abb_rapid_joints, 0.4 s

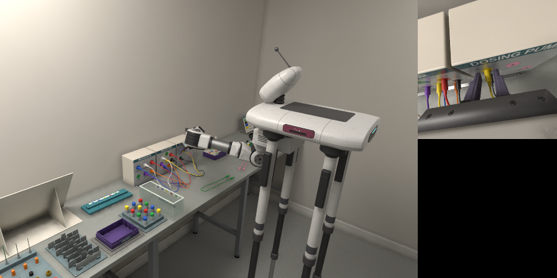R joints -33 100 104 98 121 61 104, 893 -129 133, 64 -1 -77, -3 -100 -1, 26. Torso joints 675. Base. Camera -394 1360 966, 54 -76 -35, -80 -60 6
MoveAbsJ [-33.2,100.2,103.5,97.6,121.3,60.5,104.0], vmax, fine, tool0;
g_MoveTo 25.6;
Set_torso [675.4];
Set_base [0.0,0.0,0.0];

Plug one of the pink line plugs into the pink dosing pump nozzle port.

MoveAbsJ [-33.8,101.1,102.9,99.8,121.1,61.9,102.5], vmax, fine, tool0;
g_MoveTo 28.6;
Set_base [-0.1,0.0,0.0];
